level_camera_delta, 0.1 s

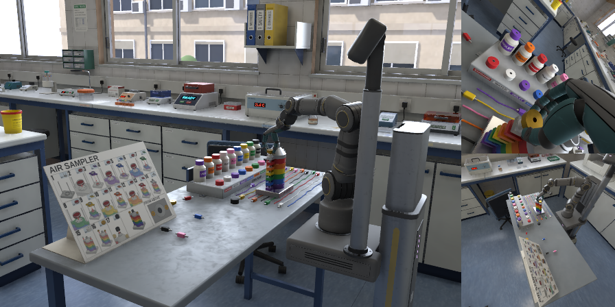R 168 409 1743, 0 100 -1, -70 1 71, 22, tips 11 21 104, 17 56 106, 3 55 105. Base. Camera 606, 0 24 97, 100 -1 0

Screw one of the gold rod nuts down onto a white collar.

R500500500501568499485t503518494i499486495m500495498 B500500500
